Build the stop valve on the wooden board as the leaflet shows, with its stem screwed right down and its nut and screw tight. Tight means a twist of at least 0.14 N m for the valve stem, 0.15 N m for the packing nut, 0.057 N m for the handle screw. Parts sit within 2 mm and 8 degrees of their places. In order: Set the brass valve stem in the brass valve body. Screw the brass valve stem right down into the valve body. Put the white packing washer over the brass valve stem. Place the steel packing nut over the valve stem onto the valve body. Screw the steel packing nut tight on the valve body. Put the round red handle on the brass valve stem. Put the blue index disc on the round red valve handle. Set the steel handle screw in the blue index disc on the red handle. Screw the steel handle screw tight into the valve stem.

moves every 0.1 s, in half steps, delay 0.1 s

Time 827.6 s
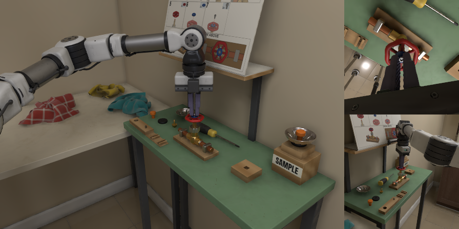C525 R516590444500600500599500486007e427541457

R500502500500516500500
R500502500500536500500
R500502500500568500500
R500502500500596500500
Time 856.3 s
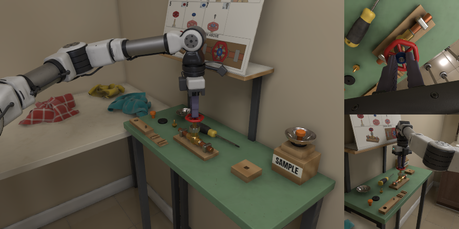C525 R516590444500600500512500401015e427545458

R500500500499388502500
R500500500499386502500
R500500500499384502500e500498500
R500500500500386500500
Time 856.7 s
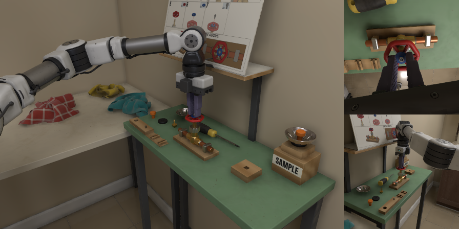C525 R516590444500600500575500434015e427543458

R500500500500386500500
R500500500500386500500
R500498500500384500500
R500500500499386502500
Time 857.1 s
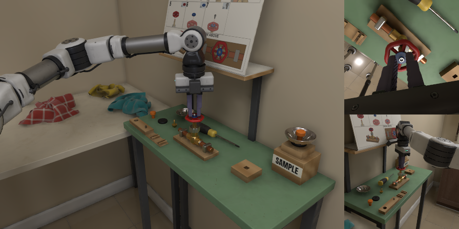C525 R516590444500600500600500508015e427542457

R500502500497386500500
R500500500498388499500
R500498500500406500500
R500498500500430500500
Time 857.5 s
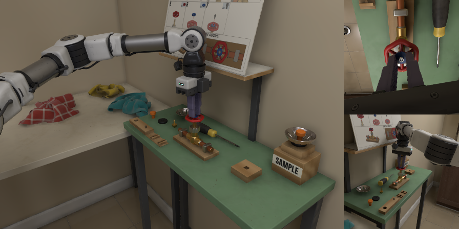C525 R516590444500600500564500577015e427540457

R500502500500460500500
R499502502500484500500
R500500500
hold
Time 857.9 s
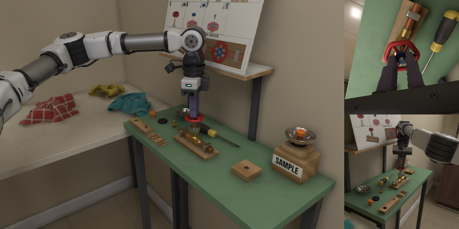C525 R516590444500600500535500594015e426538457

hold
R500500500500500500485
hold
hold
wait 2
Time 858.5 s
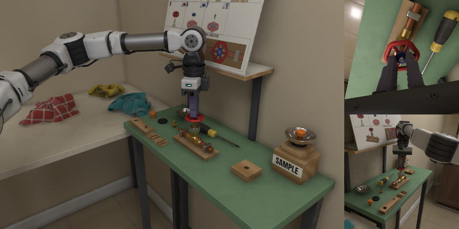C525 R516590444500600500535500594010e426538457

hold
R500500500500514500500
R500500500500536500500
R500500500500564500500
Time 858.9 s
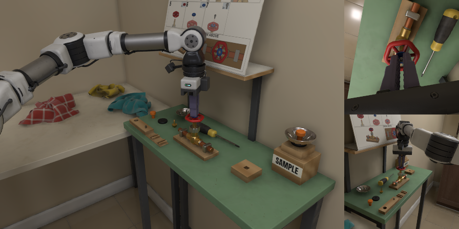C525 R516590444500600500541500591007e426538457

R500500500500592500500
R500500500500608500500
R500500500501614498500
R500500500501614498500
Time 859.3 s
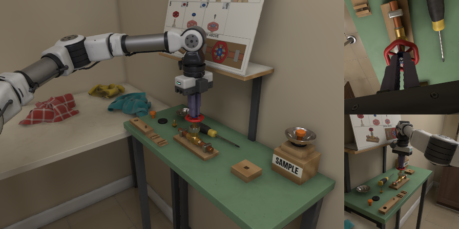C525 R516590444500600500587500549007e427540457

R500500500501614498500
R500500500500614500500
R500500500500614500500
R500500500500614500500
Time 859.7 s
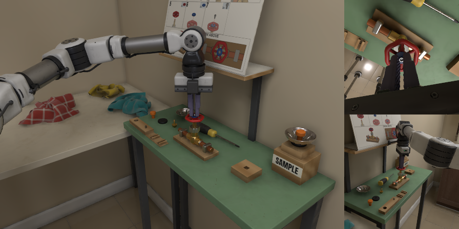C525 R516590444500600500596500471007e427542458

R500500500501614498500
R500500500501614498500
R500500500501616498500
R500500500503604500500
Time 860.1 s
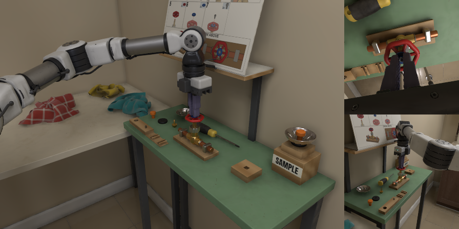C525 R516590444500600500547500412007e427544458

R500500500500584500500
R500500500500556500500
R500500500500526500500
hold
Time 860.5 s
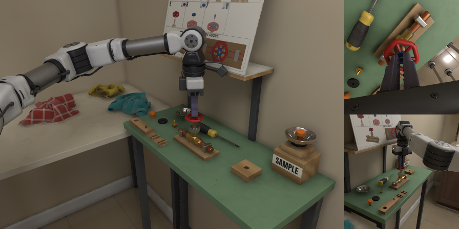C525 R516590444500600500496500400007e427545458

hold
R500500500500500500514
R500500500500500500508
hold
hold
